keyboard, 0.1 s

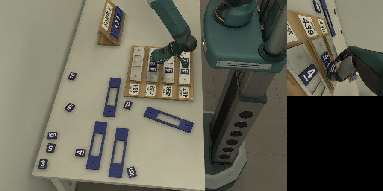R 77 1146 1032, -3 89 45, -100 -1 -5, 23, tips 15 19 125, 15 69 125, 7 44 64. Base. Camera 1989, 0 81 58, 100 0 0

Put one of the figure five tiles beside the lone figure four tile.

> d14 f5 s1 e2 x15
